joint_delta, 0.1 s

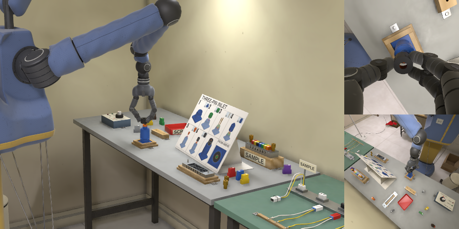R joints 120 29 -128 117 -59 13 -147, 683 -137 143, 1 0 -100, 77 -64 0, 22, tips 0 -23 176, 15 22 178, -15 22 178. Torso joints 650. Camera -1011 -2245 859, 65 72 -25, 75 -66 1

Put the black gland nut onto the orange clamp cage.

R500480495504487478516485t500521492i500482494m500484494
